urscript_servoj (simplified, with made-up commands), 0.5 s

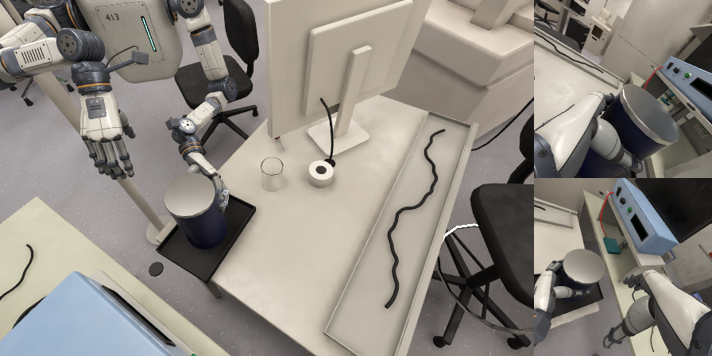R joints 93 17 -77 89 -122 91 -113, 523 2 309, 0 0 -100, 100 0 0, 96, tips 15 -12 123, 21 106 124, 4 106 125, -13 107 122, -28 104 102. L joints 18 13 -31 95 -38 -53 138, 595 118 163, 85 -40 -33, -42 -91 1, 96, tips 14 15 122, 20 -112 121, 3 -111 124, -13 -109 121, -28 -103 103. Torso joints 598. Camera 993 237 779, -57 10 -81, 20 98 -3
right: servoj([1.6267, 0.3038, -1.3361, 1.5541, -2.1309, 1.5933, -1.9652])
right: rq_move(0)
right: set_thumb([0.015, -0.012, 0.123])
right: set_index([0.021, 0.106, 0.124])
right: set_middle([0.004, 0.106, 0.125])
right: set_ring([-0.013, 0.107, 0.122])
right: set_little([-0.028, 0.104, 0.102])
left: servoj([0.3108, 0.2220, -0.5361, 1.6556, -0.6704, -0.9314, 2.4114])
left: rq_move(0)
left: set_thumb([0.014, 0.015, 0.122])
left: set_index([0.020, -0.112, 0.121])
left: set_middle([0.003, -0.111, 0.124])
left: set_ring([-0.013, -0.109, 0.121])
left: set_little([-0.028, -0.103, 0.103])
set_torso([0.598])

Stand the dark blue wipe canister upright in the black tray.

right: servoj([1.6268, 0.3046, -1.3360, 1.5566, -2.1311, 1.5942, -1.9637])
left: servoj([0.2876, 0.2129, -0.5315, 1.6223, -0.7219, -0.8884, 2.4645])
left: set_thumb([0.013, -0.012, 0.125])
left: set_index([0.020, -0.090, 0.127])
left: set_middle([0.005, -0.093, 0.126])
left: set_ring([-0.012, -0.097, 0.124])
